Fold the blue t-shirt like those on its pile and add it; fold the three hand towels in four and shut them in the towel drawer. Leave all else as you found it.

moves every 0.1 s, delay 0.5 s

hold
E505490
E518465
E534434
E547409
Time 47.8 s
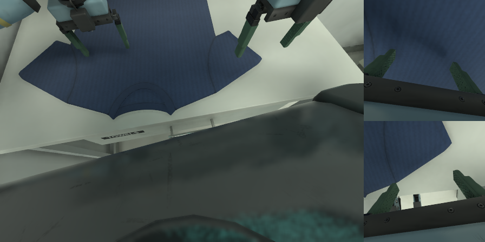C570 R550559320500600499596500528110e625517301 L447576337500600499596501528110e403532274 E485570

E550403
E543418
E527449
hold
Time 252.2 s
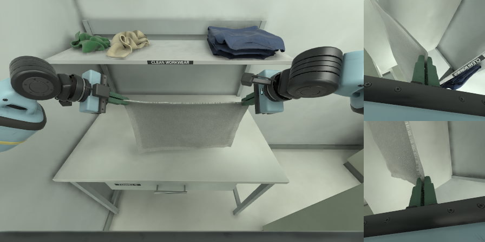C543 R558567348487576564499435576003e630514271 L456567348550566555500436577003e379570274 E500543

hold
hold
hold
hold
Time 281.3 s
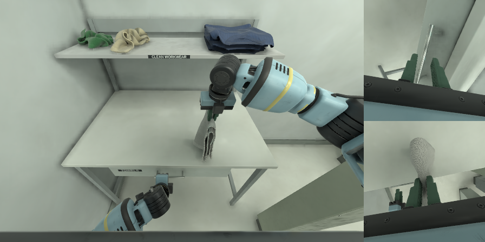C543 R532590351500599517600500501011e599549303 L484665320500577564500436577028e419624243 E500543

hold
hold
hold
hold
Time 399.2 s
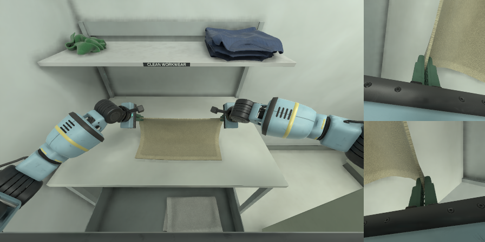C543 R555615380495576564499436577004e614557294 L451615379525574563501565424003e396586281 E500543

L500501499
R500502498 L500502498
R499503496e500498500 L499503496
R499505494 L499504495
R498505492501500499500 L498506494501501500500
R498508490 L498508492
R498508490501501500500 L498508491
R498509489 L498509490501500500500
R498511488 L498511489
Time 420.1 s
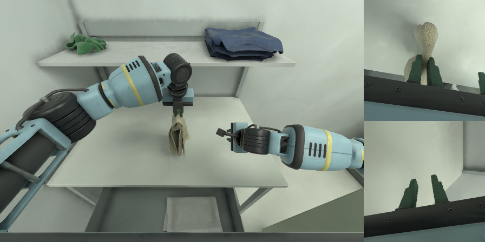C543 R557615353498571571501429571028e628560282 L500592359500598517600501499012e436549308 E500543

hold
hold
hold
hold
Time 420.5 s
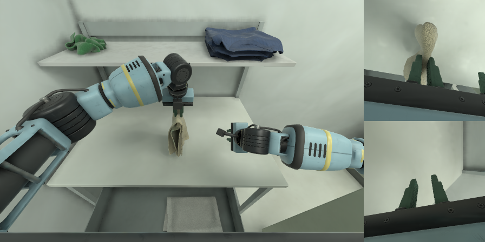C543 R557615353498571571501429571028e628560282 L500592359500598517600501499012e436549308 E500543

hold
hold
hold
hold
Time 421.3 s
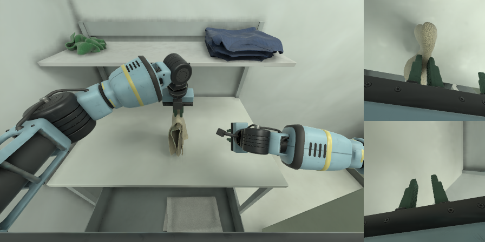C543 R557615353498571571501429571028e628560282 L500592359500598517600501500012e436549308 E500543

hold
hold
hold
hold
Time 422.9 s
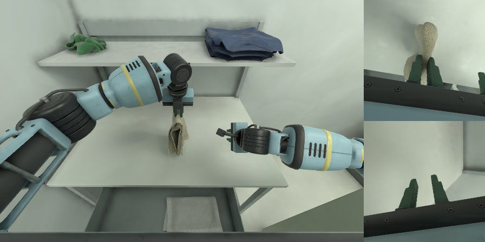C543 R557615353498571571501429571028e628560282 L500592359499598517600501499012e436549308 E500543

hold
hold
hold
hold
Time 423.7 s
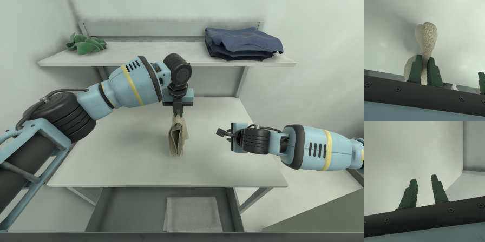C543 R557615353498571571501429571028e628560282 L500592359499598517600501499012e436549308 E500543

hold
B496499500
B483497500
B468494500
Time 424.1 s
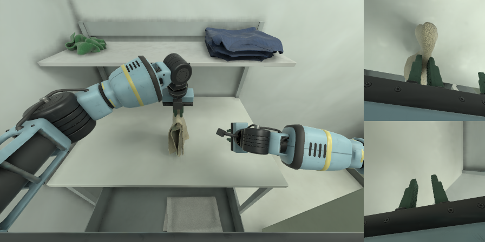C543 R557615353498571571501429571028e628560282 L500592359500598517600501499012e436549308 E500543

B457493500
B455492500
B462493501
B476496501
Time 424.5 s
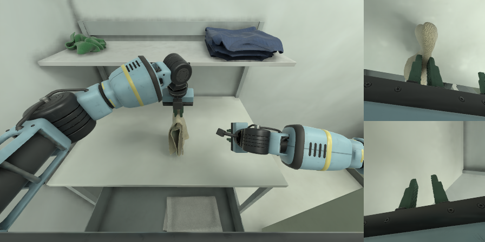C543 R557615352498571570501430571028e628560282 L500592359500599517600501500012e437549308 E500543

hold
hold
hold
hold
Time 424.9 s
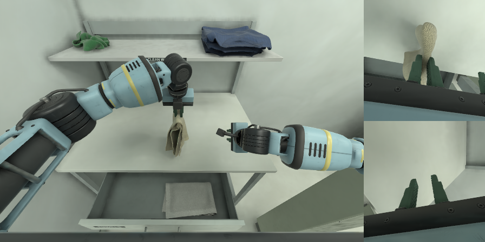C542 R557615353497570571501429570028e628560284 L500591360499598518600501499012e436549310 E500543

hold
hold
hold
hold
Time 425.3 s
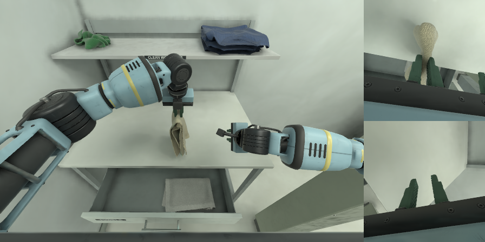C543 R557615352498571570501430571028e628560281 L500592359500599517600501500012e437549307 E500543

hold
hold
hold
hold
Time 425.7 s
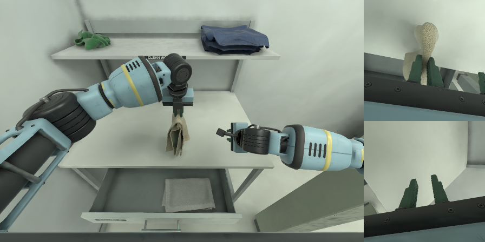C543 R557615353498571571501429571028e628560282 L500592359500598518600501499012e436549308 E500543

L498500499
L496500497
L494499495
L494499495500500501500
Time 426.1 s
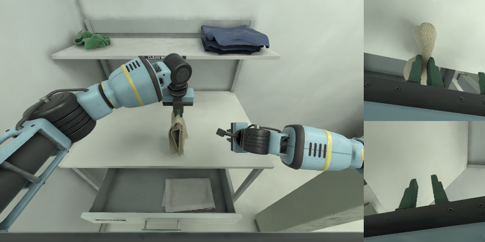C543 R557615353498571571501429571028e628560282 L500592359500598517600501499012e436549308 E500543

L493499494
L491500494500500501500
L489500492
L488499491500500501500
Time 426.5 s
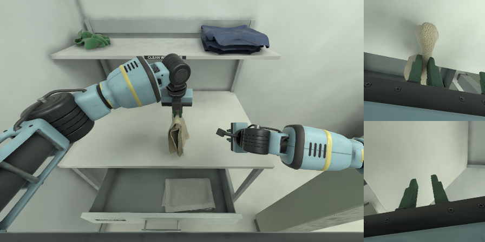C543 R557615353498571571501429571028e628560282 L498592358499598518600501500012e434549308 E500543

L488498491
L487499491499499502500
L486500489
L485499488500500502500
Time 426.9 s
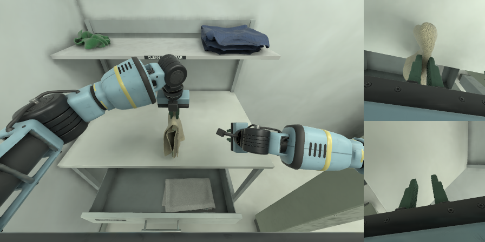C543 R557615353498571571501429571028e628560282 L494592355498598518600502500012e430550307 E500543

L484499488
L483499488500500501500
L481500487500500502500
L481500486500499502500
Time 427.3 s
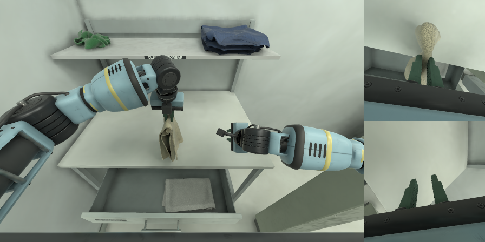C543 R557615353498571571501429571028e628560282 L490591352496598517600504500012e425550306 E500543

L481500485499499502500e481497493
L480499485499500502500e480495493
L479499485500500502500e479492492
L478501484500500502500e478490491
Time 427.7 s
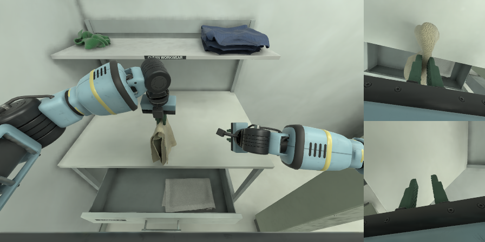C543 R557615353498571571501429571028e628560282 L482591346494598518600506500012e418551305 E500543

L478498484500500502500e479491489
L478500484499500502500e480497489
L478500484500500503500
L477502482500499503500
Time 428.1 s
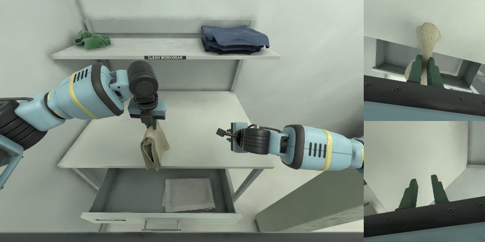C543 R557615352498571570501430571028e628560282 L472591338491598517600509501012e407549300 E500543

L476500481500499503500e479495486
L475501479499500503500e478488484
L475502478499500503500e479490483
L475502479500500503500e479496482
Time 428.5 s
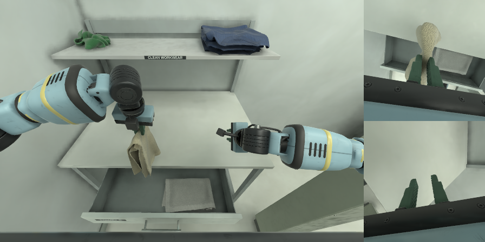C543 R557615353498571571501429571028e628560282 L464591332488598517599512501012e399547297 E500543

L475503480500500503500
L476503481500500503500
L477503484500500503500
L478504487499500503500
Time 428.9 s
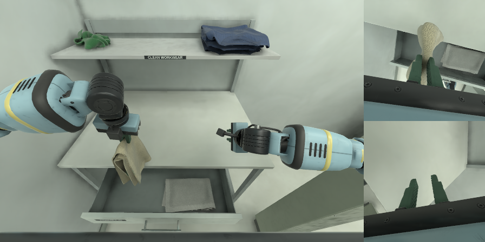C543 R557615353498571571501429571028e628560282 L452592322483597517599517501012e388544288 E500543

L480505490499500503500
L481505493500500502500
L482508496500500502500
L482511498
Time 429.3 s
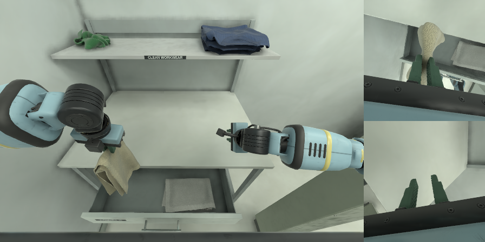C543 R557615353498571571501429571028e628560282 L441593313479596518598521501012e379544280 E500543

L484516500500500501500
L485520501
L487521501
L490521500500500501500
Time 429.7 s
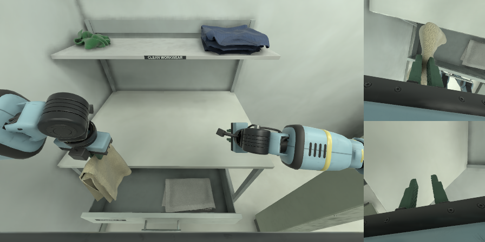C543 R557615353498571571501429571028e628560282 L432596310476596517597524501011e374546273 E500543

L493520500
L495518501501500501495e498503497
L497516500501500500495
L498515500500500500495
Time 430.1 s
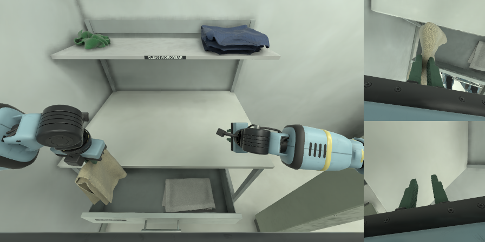C543 R557615353498571571501429571028e628560282 L426603310475595517597525501011e371548268 E500543

L498515500
L498514500
L499513500
L499511500
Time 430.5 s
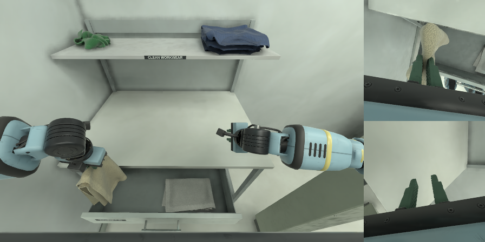C543 R557615352498571571501429571028e628560282 L423612310474595518597526501009e369551265 E500543

L499510500
L500509500
L500507500
L500505500
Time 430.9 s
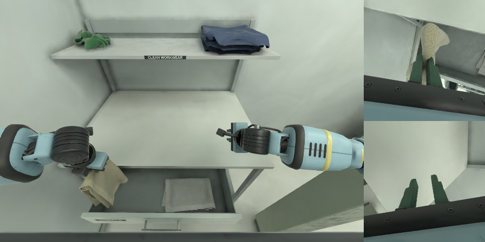C543 R557615353498571571501429571028e628560282 L422619310474595517597526501009e369554265 E500543

L500503500
hold
hold
hold
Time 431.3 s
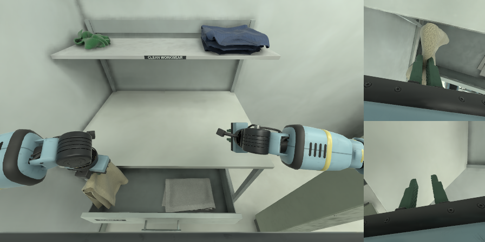C543 R557615353498571571501429571028e628560282 L422623310474595517597526501009e369555265 E500543

hold
hold
hold
hold
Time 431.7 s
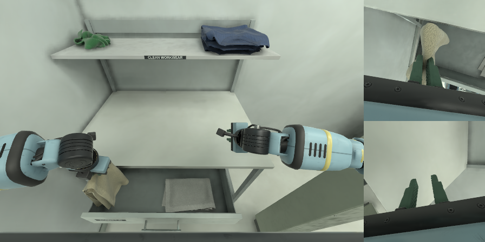C543 R557615353498571571501429571028e628560282 L422623310474595517597526501009e369556265 E500543

hold
hold
hold
hold
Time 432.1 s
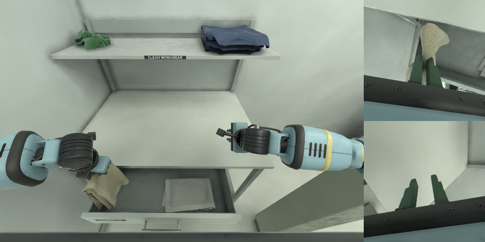C543 R557615353498571571501429571028e628560282 L422623310474595517597526501009e369556265 E500543

hold
hold
hold
hold
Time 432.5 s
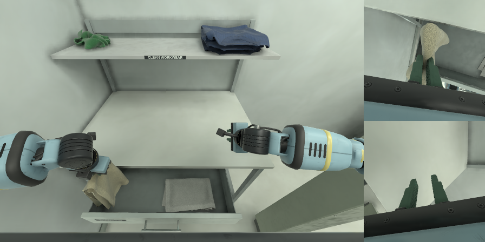C543 R557615353498571571501429571028e628560282 L422623310474595517597526501009e369556265 E500543

hold
hold
hold
L500502500
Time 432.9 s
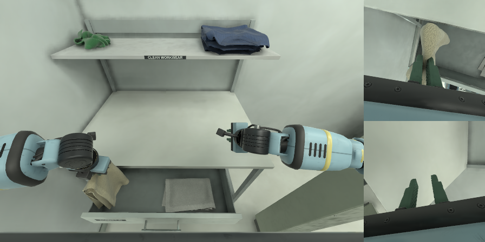C543 R557615353498571571501429571028e628560282 L422623310474595517597526501009e369556265 E500543

L500505500
L500508501
L500509501
L500511500
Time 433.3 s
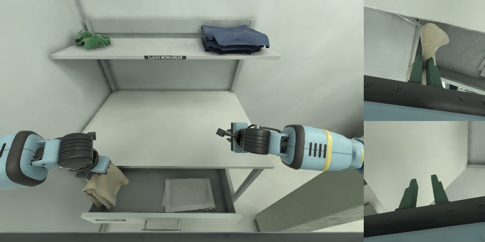C543 R557615353498571571501429571028e628560282 L422623310474595517597526501009e369556265 E500543

L500512500
L501513500
L501513500
L502513500
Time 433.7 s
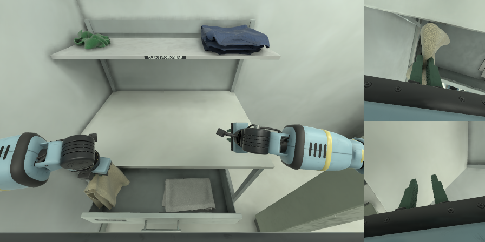C543 R557615352498571571501429571028e628560282 L422627310474595517597526501009e370557265 E500543

L504513500
L508513501
L512513501
L518512500
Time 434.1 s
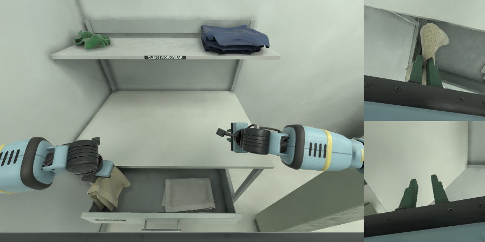C543 R557615353498571571501429571028e628560282 L422632310474595517597526501009e370559266 E500543

L521512499
L522512500
L522514500
L521515500
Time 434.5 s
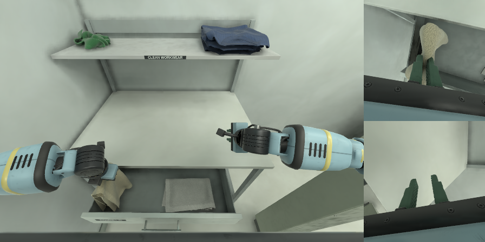C543 R557615353498571571501429571028e628560282 L426638310474595517597526501009e373563269 E500543

L520515500
L519515500
L519515500
L520516500e518510511
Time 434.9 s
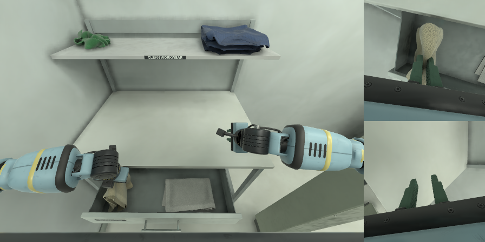C543 R557615353498571571501429571028e628560282 L435644310474595517597526501009e380569276 E500543

L520516500e518510511
L519516500
L519516500
L519514501
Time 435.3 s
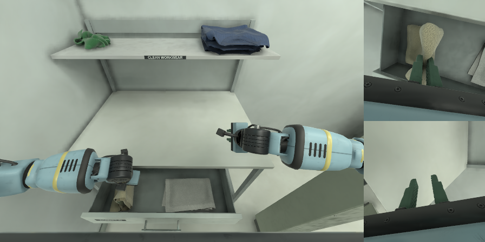C543 R557615353498571571501429571028e628560282 L444651310474595517596526501009e388575281 E500543

L518515500
L517515500
L517514500
L517513500
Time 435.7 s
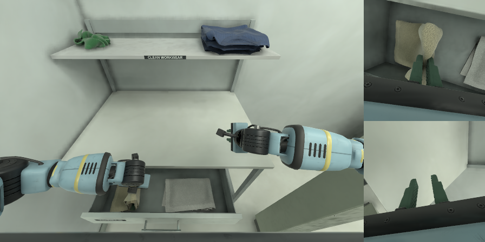C543 R557615352498571571501429571028e628560282 L453658311474595517596526501009e396580285 E500543

L516513500
L515512500500500499500e515506503
L513511500e514505503
L512510500
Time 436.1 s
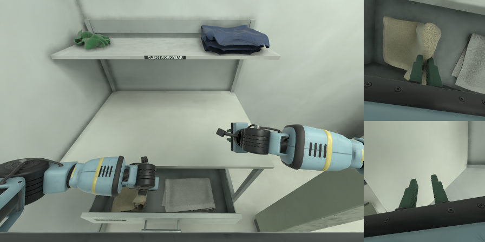C543 R557615352498571571501429571028e628560282 L459664311474595517596526501009e402584287 E500543

L512510499
L511508500
L509508500
L508507500
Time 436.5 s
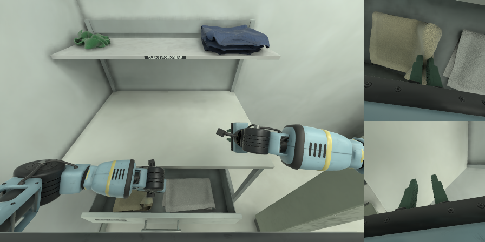C543 R557615353498571571501429571028e628560282 L467670311475595517597526501009e410589289 E500543

L507505500
L505504501
L504504500
hold
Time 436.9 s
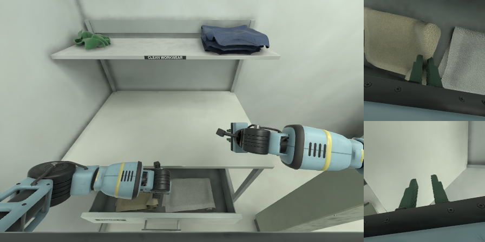C543 R557615353498571571501429571028e628560282 L472674311475595517597526501009e415592289 E500543

hold
L500500500
hold
hold
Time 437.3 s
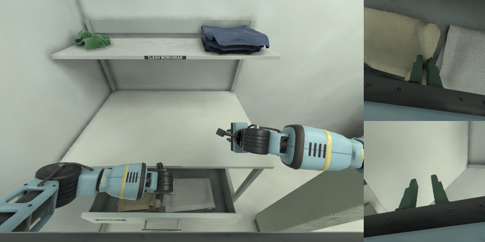C543 R557615353498571571501429571028e628560282 L474676311475595517597526501009e418594289 E500543

L501500500499499502500
L502500500499499503500
L504500501498499504500
L505500501497499506500
L506500501497499508500
L507500500497499509500
L507500500496498509500
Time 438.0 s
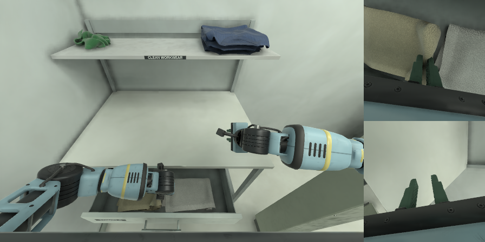C543 R557615353498571571501429571028e628560282 L475677311473595516596527501009e420594289 E500543

L507500501496498509500
L508499501496498509500
L507499500497498509500
L506500500497499508500
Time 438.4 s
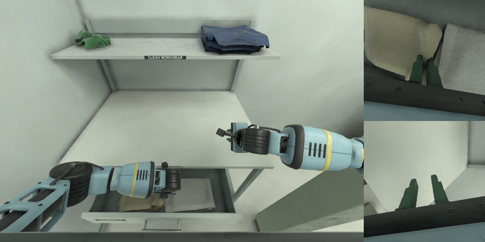C543 R557615353498571571501429571028e628560282 L477677311464592512593537501009e429595290 E500543

L505500501497499507500
L504500501498499505500
L503500500499499504500
hold
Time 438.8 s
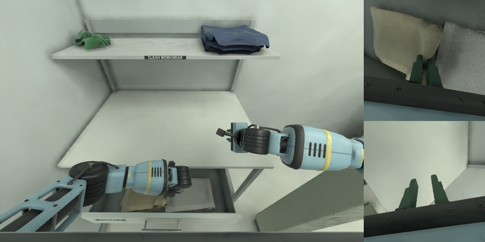C543 R557615353498571571501429571028e628560282 L480677312451587505587549502009e441596291 E500543

L501499500
hold
hold
hold
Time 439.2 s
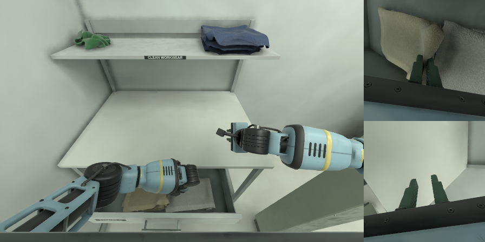C543 R557615353498571571501429571028e628560282 L482677312443582501582557501009e448597290 E500543

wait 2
L500499500500500500513
L500498500500500500527
L500497500
L501496500
L502496500e502496504
